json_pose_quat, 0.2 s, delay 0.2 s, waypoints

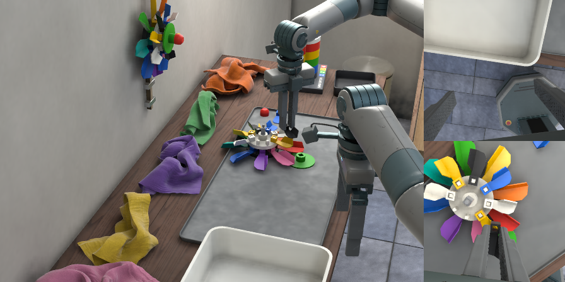R 561 -394 102, -1 0 -100, -91 -42 1, 15. L 492 231 227, 0 0 -100, 0 -100 0, 128. Camera 720 1313 1048, 2 -86 -51, -100 -3 0
{"right": {"position": [0.561, -0.394, 0.102], "rotation": [0.005, 0.841, -0.541, -0.004], "gripper": 0.015}, "left": {"position": [0.492, 0.231, 0.227], "rotation": [0.002, -1.000, 0.000, 0.001], "gripper": 0.128}}

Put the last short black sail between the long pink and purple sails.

{"right": {"position": [0.609, -0.370, 0.084], "rotation": [0.002, 0.834, -0.551, 0.000], "gripper": 0.000}, "left": {"rotation": [0.001, -1.000, 0.000, 0.000]}}
